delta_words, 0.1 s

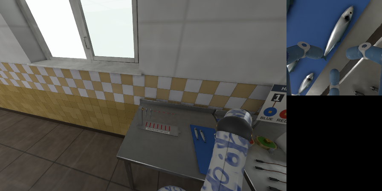R 575 648 403, 0 100 0, 97 0 -24, 42, tips 0 -29 132, 25 15 132, -25 15 132. Base. Camera 1578, 0 54 84, 100 0 0

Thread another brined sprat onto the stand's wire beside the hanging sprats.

R left 1 tipaway 0 open 1t500500500i500500500m500500500 B500500500
